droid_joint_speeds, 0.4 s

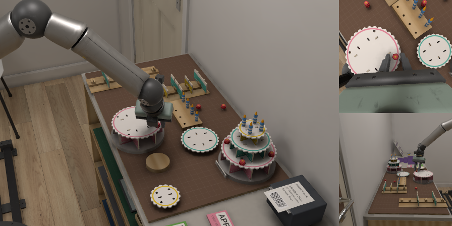R joints 22 50 -2 82 39 52 71, 649 -156 89, 24 40 -88, 86 -51 0, 30. Torso joints 531. Base. Camera 268 -1200 1004, 30 73 -62, 93 -37 1

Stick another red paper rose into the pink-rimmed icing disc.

[-0.26, -0.21, -0.10, 0.12, -0.12, -0.02, 0.29, 0.73, 0.000, 0.000, 0.000, 0.000]
